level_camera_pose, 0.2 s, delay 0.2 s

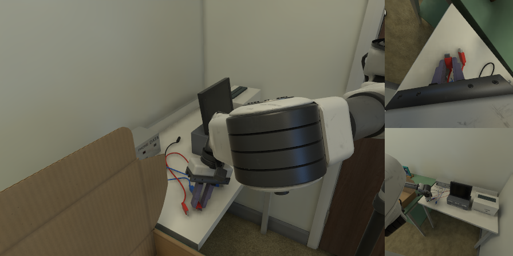R -2 501 518, -31 93 -19, -89 -35 -28, 17. Base. Camera 520, -2 46 89, 100 4 0
R499625380469593481411465472017 B500500500

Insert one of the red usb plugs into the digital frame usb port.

R500625380490598483413484454016
